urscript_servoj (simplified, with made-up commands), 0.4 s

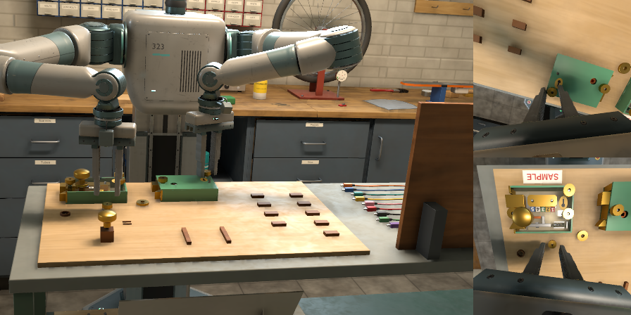R joints 84 46 -88 118 -95 90 -100, 530 -218 942, 0 0 -100, 15 99 0, 37. L joints 101 21 -108 134 -93 73 137, 393 55 945, 0 0 -100, 43 -90 0, 31. Torso joints 723. Base. Camera 2021 -291 1481, -93 24 -28, 23 97 7
right: servoj([1.4645, 0.8090, -1.5326, 2.0603, -1.6597, 1.5660, -1.7401])
right: rq_move(181)
left: servoj([1.7609, 0.3707, -1.8886, 2.3408, -1.6212, 1.2734, 2.3922])
left: rq_move(192)
set_torso([0.723])
set_base([0.000, 0.000, 0.0000])

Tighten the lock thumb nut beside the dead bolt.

left: servoj([1.7597, 0.3715, -1.8864, 2.3395, -1.6187, 1.2743, 2.4471])
left: rq_move(228)
set_base([0.000, 0.000, -0.0002])
